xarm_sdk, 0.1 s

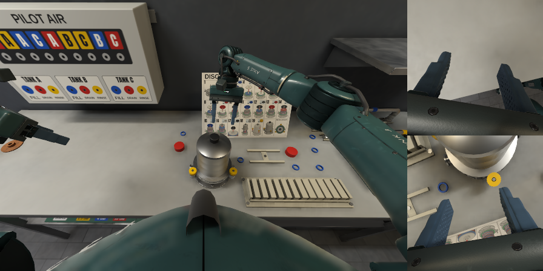R 531 -73 188, -38 6 -92, 15 99 0, 60. L 379 396 266, 38 -18 -91, -42 -91 0, 60. Base. Head 0 47. Camera 109 0 555, 68 0 -73, 0 -100 0
right.set_servo_cartesian([531.2, -73.0, 188.0, 179.9, -22.6, 171.6])
right.set_gripper_position(463)
left.set_servo_cartesian([378.9, 396.0, 265.7, 179.9, -24.7, -25.0])
left.set_gripper_position(463)
base.move(0.0, 0.0, 0.0)
head.move(0.0, 46.9)

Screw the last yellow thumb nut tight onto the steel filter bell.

right.set_servo_cartesian([530.9, -106.2, 225.0, 180.0, -22.8, 171.4])
left.set_servo_cartesian([378.7, 396.1, 265.4, 180.0, -24.7, -25.0])
